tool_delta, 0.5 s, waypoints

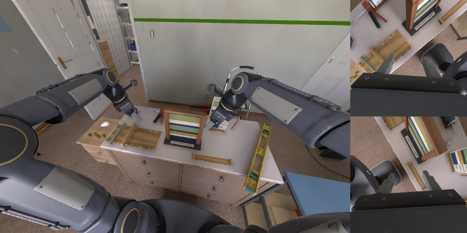R 159 382 367, -26 95 20, 60 0 80, 70. L -198 401 442, 28 94 19, 55 0 -84, 70. Base. Camera 739, 0 68 73, 100 0 0

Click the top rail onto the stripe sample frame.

done
